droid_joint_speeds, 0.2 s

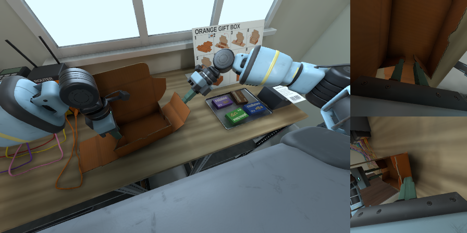R joints 108 54 -86 97 124 -61 21, 513 -170 84, -6 71 -70, 16 -68 -71, 0. L joints 108 33 -81 110 84 -96 -3, 458 117 63, 0 -2 -100, -98 -19 0, 27. Torso joints 401. Base. Head -18 53. Camera 185 -24 447, 57 -19 -80, -31 -95 0

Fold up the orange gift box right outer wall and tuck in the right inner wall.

[0.00, 0.00, 0.00, 0.01, 0.00, 0.00, 0.01, 1.00, 0.02, 0.14, 0.04, 0.08, 0.04, -0.03, -0.06, 0.75, 0.000, 0.000, 0.000, 0.00, 0.00, 0.00]
